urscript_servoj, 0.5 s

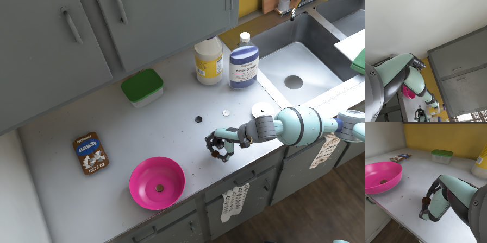R joints 21 44 -17 116 -148 73 -107, 576 -278 31, 25 45 -86, 86 -51 -1, 12, tips 18 28 107, 17 65 108, 6 44 66, -10 42 59. L joints 21 43 5 133 69 -48 103, 496 183 340, 22 -96 15, -97 -20 16, 96, tips 15 12 123, 21 -106 124, 4 -106 125, -13 -107 122. Torso joints 426. Camera 422 225 1086, 24 -48 -84, -95 -29 -10
servoj([0.3615, 0.7714, -0.3003, 2.0215, -2.5893, 1.2748, -1.8680]) # right
rq_move(223) # right
set_thumb([0.018, 0.028, 0.107]) # right
set_index([0.017, 0.065, 0.108]) # right
set_middle([0.006, 0.044, 0.066]) # right
set_ring([-0.010, 0.042, 0.059]) # right
servoj([0.3601, 0.7512, 0.0798, 2.3299, 1.2064, -0.8318, 1.7951]) # left
rq_move(0) # left
set_thumb([0.015, 0.012, 0.123]) # left
set_index([0.021, -0.106, 0.124]) # left
set_middle([0.004, -0.106, 0.125]) # left
set_ring([-0.013, -0.107, 0.122]) # left
set_torso([0.426])

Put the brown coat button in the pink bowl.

servoj([0.6525, 0.6527, -0.4064, 1.7976, -2.4141, 1.2582, -2.0640]) # right
rq_move(232) # right
set_thumb([0.018, 0.029, 0.105]) # right
set_index([0.018, 0.060, 0.107]) # right
set_middle([0.006, 0.044, 0.067]) # right
set_ring([-0.010, 0.041, 0.059]) # right
servoj([0.3589, 0.7508, 0.0800, 2.3300, 1.2066, -0.8313, 1.7942]) # left
